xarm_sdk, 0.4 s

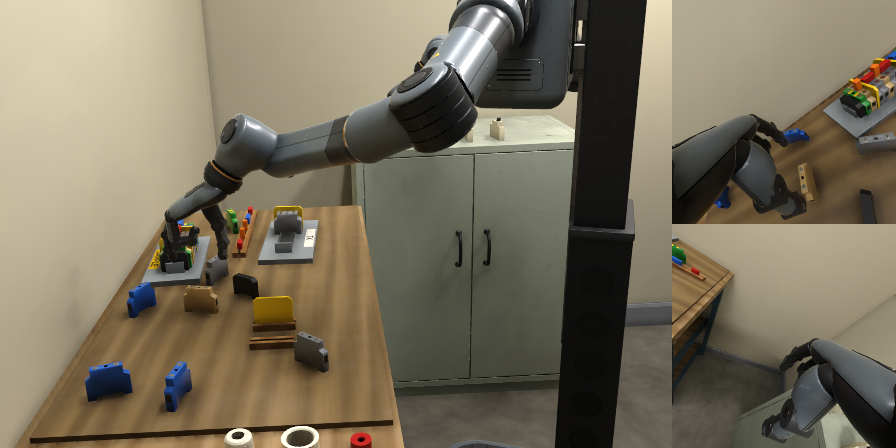R 418 -481 172, 0 -1 -100, 100 0 0, 47, tips 16 3 123, 27 89 125, 6 44 75, -13 40 67. L 532 423 118, 0 0 -100, -91 -41 0, 48, tips 16 -2 124, 27 -90 125, 6 -43 75, -13 -40 66. Base. Camera -106 1371 546, 35 -88 -33, -93 -35 -5
right.set_servo_cartesian([418.2, -480.6, 171.8, 179.8, 0.7, 90.3])
right.set_gripper_position(415)
right.move_thumb(16.4, 3.0, 123.4)
right.move_index(27.4, 89.1, 125.1)
right.move_middle(5.6, 43.6, 75.2)
right.move_ring(-13.1, 39.9, 66.9)
left.set_servo_cartesian([531.7, 423.3, 118.2, 180.0, 0.2, -65.9])
left.set_gripper_position(422)
left.move_thumb(16.4, -2.3, 123.5)
left.move_index(27.5, -89.6, 124.5)
left.move_middle(5.6, -43.5, 74.5)
left.move_ring(-13.1, -40.4, 66.4)
base.move(0.0, 0.0, 0.0)

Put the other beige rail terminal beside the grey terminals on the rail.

right.set_servo_cartesian([418.3, -480.7, 171.7, 179.8, 0.7, 90.3])
right.set_gripper_position(413)
right.move_thumb(16.3, 3.3, 123.5)
right.move_index(27.5, 88.9, 125.1)
right.move_middle(5.6, 43.6, 75.3)
right.move_ring(-13.3, 39.9, 67.1)
left.set_servo_cartesian([533.7, 433.8, 88.7, 180.0, -0.1, -74.3])
left.move_thumb(16.5, -2.4, 123.5)
left.move_index(27.7, -89.8, 124.5)
left.move_middle(5.6, -43.7, 74.3)
left.move_ring(-13.2, -40.3, 66.5)
